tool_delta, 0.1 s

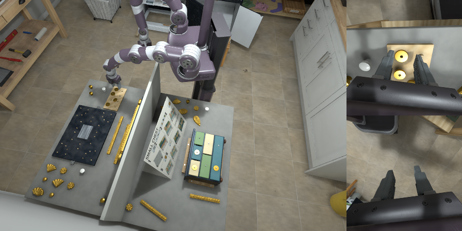R -186 1106 1176, -1 100 0, -91 -1 -41, 43. L -403 1206 930, 1 100 0, 91 0 -41, 44. Base. Camera 1255, 2 87 49, 100 -3 0

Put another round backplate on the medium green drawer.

R500500500500500500500 L496497505500493500500 B500500500
